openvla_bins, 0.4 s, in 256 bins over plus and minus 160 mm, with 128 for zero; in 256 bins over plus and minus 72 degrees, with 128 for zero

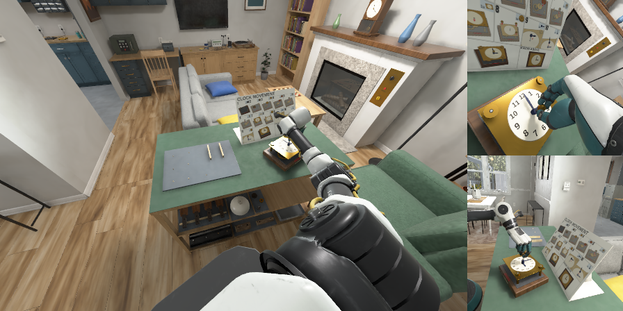R 318 -99 872, 0 70 72, 47 -63 62, 7, tips 16 35 124, 23 57 125, 6 57 125, -10 43 56, -22 42 51. Base. Head -35 46. Camera 698, 0 -69 -72

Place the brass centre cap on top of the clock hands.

128 131 131 128 128 128 0 128 128 128 128 128 128 128 128 128 128 128 128 128 128 128 128 128 128 128 128
